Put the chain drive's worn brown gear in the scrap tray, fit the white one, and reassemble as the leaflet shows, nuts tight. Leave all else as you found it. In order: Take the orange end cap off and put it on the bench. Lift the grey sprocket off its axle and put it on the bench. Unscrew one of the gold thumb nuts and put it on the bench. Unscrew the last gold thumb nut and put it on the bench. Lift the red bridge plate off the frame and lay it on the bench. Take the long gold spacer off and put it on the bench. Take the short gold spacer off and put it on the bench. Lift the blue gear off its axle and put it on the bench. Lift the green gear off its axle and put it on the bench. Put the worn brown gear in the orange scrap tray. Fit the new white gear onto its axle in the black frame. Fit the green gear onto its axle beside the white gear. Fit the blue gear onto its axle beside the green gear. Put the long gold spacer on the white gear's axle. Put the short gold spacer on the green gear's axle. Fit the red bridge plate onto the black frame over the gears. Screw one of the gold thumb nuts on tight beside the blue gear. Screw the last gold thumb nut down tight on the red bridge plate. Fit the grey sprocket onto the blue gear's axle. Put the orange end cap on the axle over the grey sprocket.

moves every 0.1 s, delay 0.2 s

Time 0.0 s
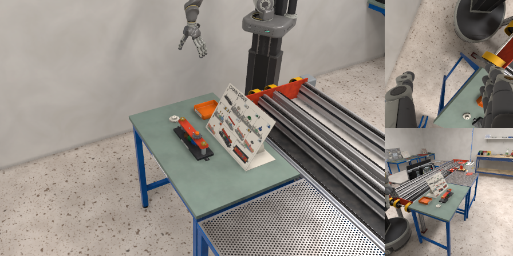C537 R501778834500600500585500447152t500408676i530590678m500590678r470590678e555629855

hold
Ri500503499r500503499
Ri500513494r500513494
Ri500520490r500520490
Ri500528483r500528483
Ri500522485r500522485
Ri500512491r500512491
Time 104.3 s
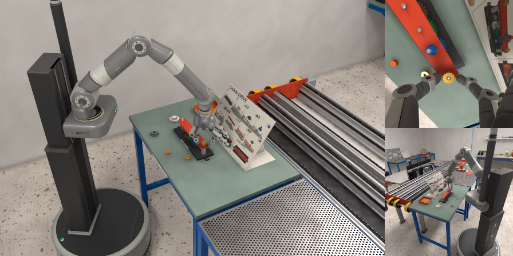C537 R518812633500600500598500479034t500470676i530624657m500527678r470624657e446675635

R499500500500557500500
R499500500500557500500
R500501500500557500500
R500501500500557500500
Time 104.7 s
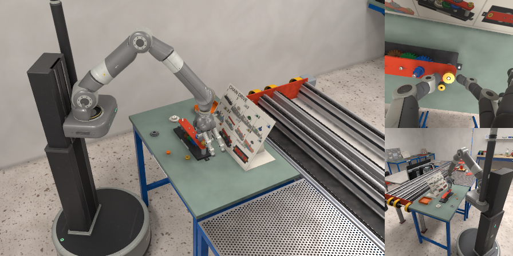C537 R518812633500600500546501411034t500470676i530624657m500527678r470624657e446676644

R500500500499557500500
R499500500499557500500
R499500500500557500500
R500500500500557500500
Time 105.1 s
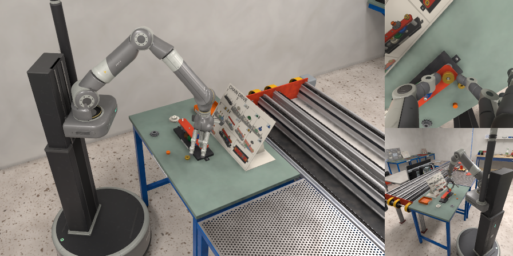C537 R517812633500600500460500408034t500470676i530624657m500527678r470625657e446678655

R500500500500557500500
R500500501499556500500
R500500500499556500500
R500500500500557500500t500504500m500497500
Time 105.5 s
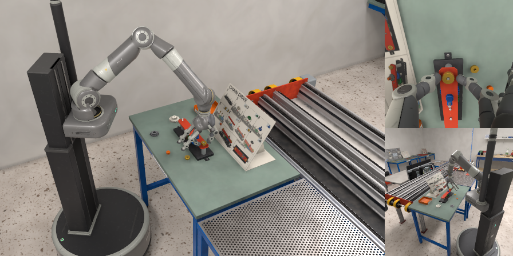C537 R517812633500600501404500473034t500470676i530624657m500527678r470624657e446683665

R500500500500557500500m500496500
R500500500500553500500t500504500
R500500501500532500500t500504500m500496500
R500501500500511500500t500501500m500496500
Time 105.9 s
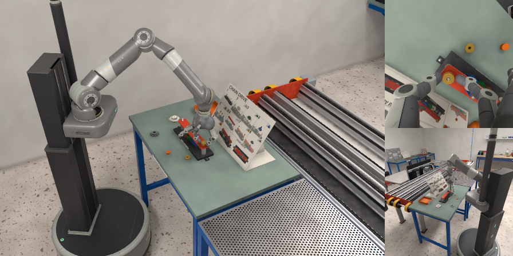C537 R517812634500600500417500556029t500473676i530624657m500525678r470624657e445690677

Rt500499500m500496500
Rt500502499m500498499
R500500500500495500500t500508498i500497503m500490497r500495504
R500500499500475500500t500514495i500494505m500482493r500493506
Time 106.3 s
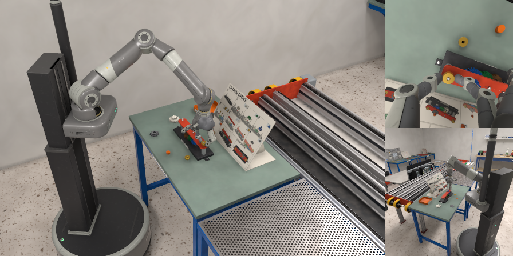C537 R517812634500600500430500571026t500473676i530624657m500522678r470624657e445694681

R499500499500454500500t500515495i500493506m500480492r500493506
R499499499500444500500i500492506m500480492r500492506
R499499499500443500500i500492506r500492506
R500499499500443500500t500514495i500492506r500492506
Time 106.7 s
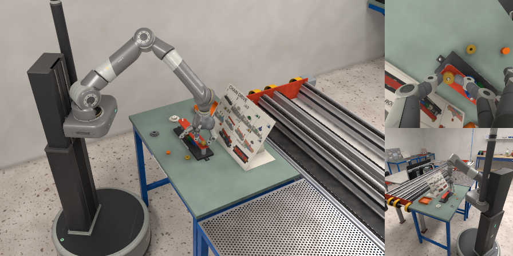C537 R517812634500600500405500531022t500475675i530619662m500521677r470618663e446690676

R500499499500443500500i500492505r500492505
R500499500500444500500i500492505r500492505
R500499500500444500500i500492505r500493504
R500499500500443500500i500492505r500492504
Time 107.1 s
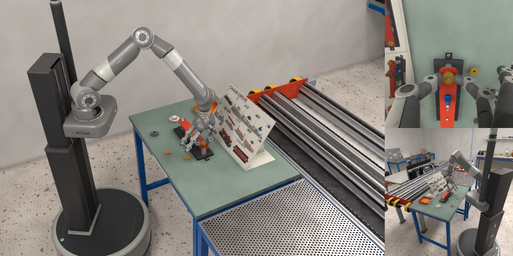C537 R517812633500600500416500446022t500475675i530609668m500520677r470608670e446683665

R500499500501443500500i500492504
R500499500501443500500i500492504r500494503
R500499500500444500500i500494503r500495502
R500499500500444500500
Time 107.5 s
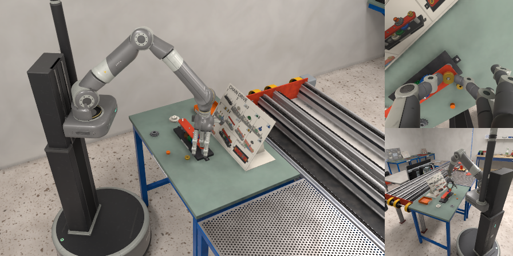C537 R518812633500600500487500401022t500475675i530599674m500521677r470599674e446678655

R500499500501444500500
R500499500501443500500
R499499500500443500500
R499499500500444500500
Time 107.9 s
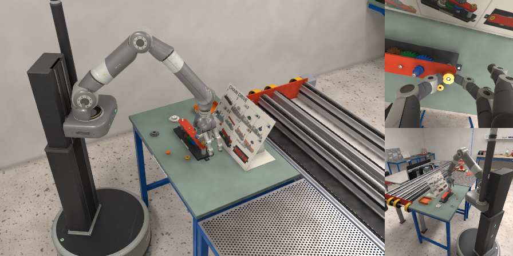C537 R518812633500600500568500426022t500475675i530595676m500521677r470595676e446676645

R499499500500444500500
R499499500500443500500
R499499500500443501500
R499499500500444501500
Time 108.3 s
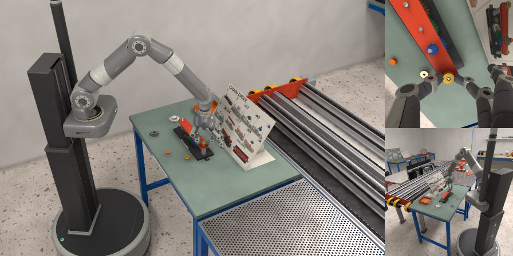C537 R518812634500600500600500505022t500475675i530595676m500521677r470595676e446675635

R499500500500444500500
R499499500500443500500
R499499500500443501500
R499500500500445501500
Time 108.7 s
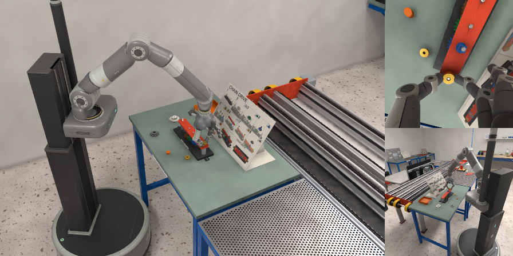C537 R518812634500600500560500580022t500476675i530595676m500521677r470595676e446675626

R499499500500446500500
R499499499500446500500
R499500499500446500500
R500499500500446500500
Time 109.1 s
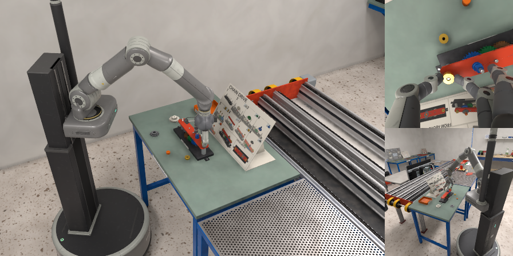C537 R517812634500600500479500598022t500476675i530595676m500521677r470595676e446676618

R500500500500447500500
R500500500500463500500
R500500500500484500500
hold
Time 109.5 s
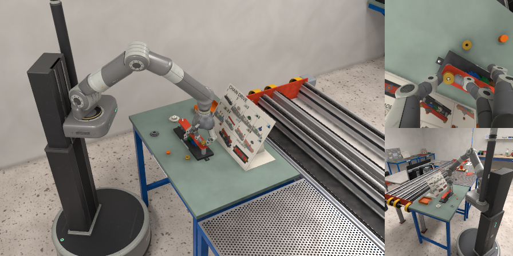C537 R517812634500600500416500554022t500476675i530595676m500521677r470595676e445679610

hold
R500493500
R499485500
R496478499
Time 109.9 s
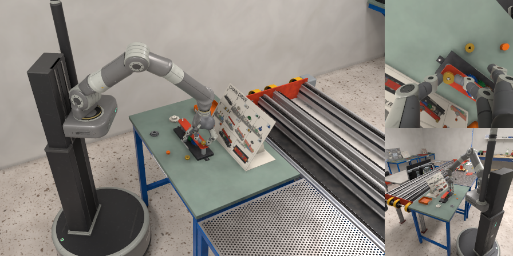C537 R517811634500600500412500548022t500476675i530595676m500521677r470595676e445679609

R490475498500503500500
R475480495500513500500
R461489493500523501500
R454499492501529501500
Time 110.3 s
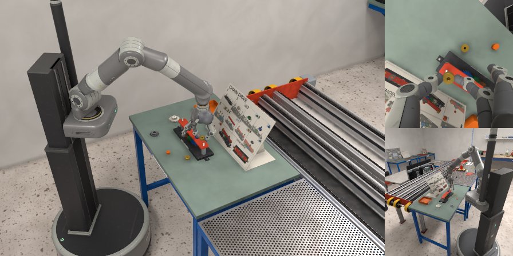C537 R514802633501600500414501551022t500476675i530595676m500521677r470595676e440674609

R454509492501530500500
R457519492500529500500
R462527494500526501500
R470536496500516501500
